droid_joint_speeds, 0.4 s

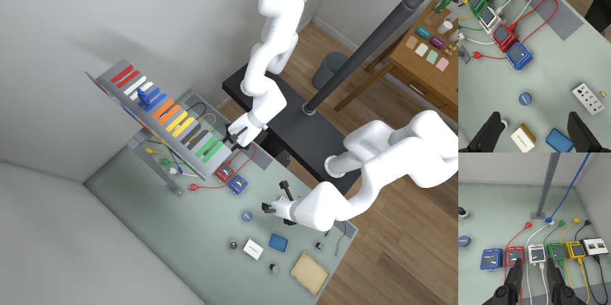R joints 17 -17 16 141 -44 32 66, 484 -118 277, 64 -11 -76, -3 -99 12, 36. L joints -4 0 14 127 25 49 -132, 514 192 205, 5 -34 -94, -80 55 -24, 89. Camera 760 20 1115, -28 -13 -95, -71 70 11

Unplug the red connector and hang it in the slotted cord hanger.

[-0.13, 0.45, 0.17, 0.12, -0.54, -0.29, 0.59, 0.59, 0.00, 0.00, 0.00, 0.00, 0.00, 0.00, 0.00, 0.00]
